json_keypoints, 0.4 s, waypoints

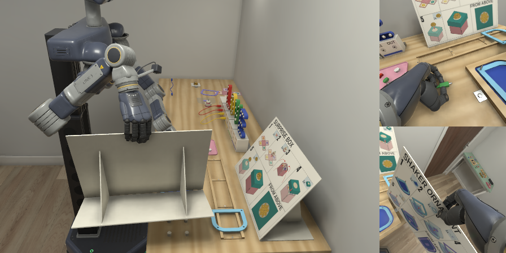R 266 -569 1221, -5 9 -99, 46 -88 -11, 0, tips 18 46 122, 20 59 125, 5 54 124, -11 48 119, -28 54 110. L 434 -246 860, 0 -45 -89, -100 0 0, 1, tips 18 -35 106, 20 -57 108, 7 -44 68, -10 -40 60, -21 -40 54. Base. Camera 346 -1327 1667, 7 88 -47, 100 -6 4
{"right": {"points": [272.5, -579.8, 1339.8, 261.6, -559.7, 1221.6, 270.8, -577.4, 1219.4], "thumb": [17.9, 46.0, 122.4], "index": [20.4, 58.7, 125.4], "middle": [5.1, 53.5, 124.5], "ring": [-11.3, 47.8, 119.5], "little": [-28.0, 53.7, 109.6]}, "left": {"points": [434.2, -191.8, 967.0, 423.8, -246.0, 860.0, 444.7, -246.0, 859.9], "thumb": [17.9, -34.5, 105.6], "index": [19.8, -57.0, 107.9], "middle": [6.7, -43.7, 67.9], "ring": [-9.7, -40.0, 59.7], "little": [-21.2, -39.6, 54.3]}, "base": [0.0, 0.0, 0.000]}

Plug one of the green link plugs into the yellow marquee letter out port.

{"right": {"points": [271.8, -579.5, 1341.1, 261.1, -559.3, 1222.9, 270.3, -576.9, 1220.8], "thumb": [11.2, 75.9, 104.0], "index": [19.4, 32.6, 112.3], "middle": [5.1, 43.5, 119.5], "ring": [-11.0, 43.6, 117.7], "little": [-27.5, 53.2, 109.6]}, "left": {"points": [433.4, -180.4, 1031.4, 423.6, -239.3, 926.9, 443.6, -239.2, 926.8], "thumb": [19.0, -40.5, 102.8], "index": [19.4, -49.8, 104.0], "middle": [6.7, -43.8, 62.8], "ring": [-9.6, -41.7, 56.0], "little": [-21.3, -40.9, 51.7]}, "base": [0.1, 0.0, 0.000]}
